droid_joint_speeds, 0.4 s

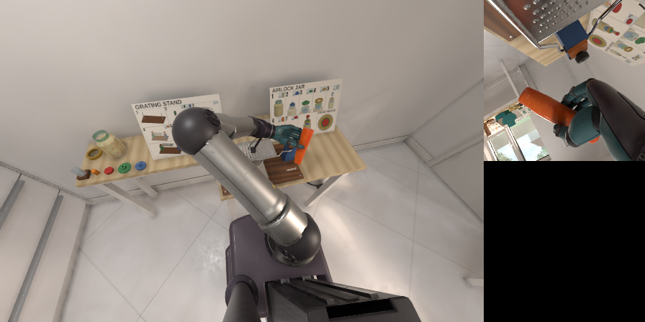R joints -48 55 -52 106 -36 63 11, 401 -146 239, -67 -74 5, 62 -60 -51, 29, tips 14 25 124, 20 69 125, 4 70 125, -13 72 122, -27 74 109. Torso joints 696. Base. Camera 11 148 778, 53 -5 -84, -10 -99 0

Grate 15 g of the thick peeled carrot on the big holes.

[0.17, 0.04, -0.08, -0.11, 0.15, 0.00, 0.21, 0.85, 0.000, 0.000, 0.000, 0.000, 0.000, 0.000, 0.000, 0.000, 0.000, 0.000, 0.000, 0.000, 0.000, 0.000, 0.000, 0.000, 0.000, 0.000, 0.000]
